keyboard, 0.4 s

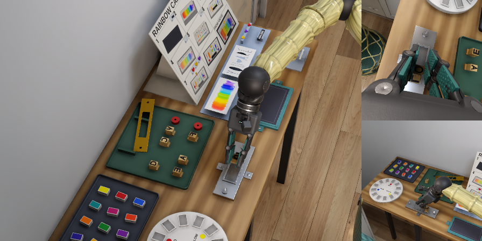R 114 1403 1017, -21 84 -49, -92 -1 38, 21. Camera 1472, -2 77 64, 100 3 0

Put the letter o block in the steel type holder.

> d1 f7 x8
